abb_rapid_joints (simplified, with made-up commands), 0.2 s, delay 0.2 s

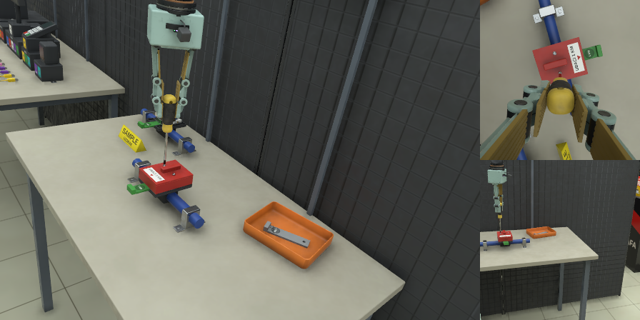R joints 10 43 75 0 62 95, 928 -161 272, 0 0 -100, -96 27 0, 32. Torso joints 157. Base. Camera 526 -1027 651, 54 70 -47, 83 -53 16
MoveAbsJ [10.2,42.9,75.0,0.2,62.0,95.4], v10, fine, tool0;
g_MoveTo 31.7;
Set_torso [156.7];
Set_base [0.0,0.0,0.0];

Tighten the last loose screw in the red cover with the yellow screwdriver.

MoveAbsJ [10.3,42.7,75.3,0.2,62.0,57.0], v10, fine, tool0;
g_MoveTo 22.7;
Set_base [0.0,-0.1,0.0];
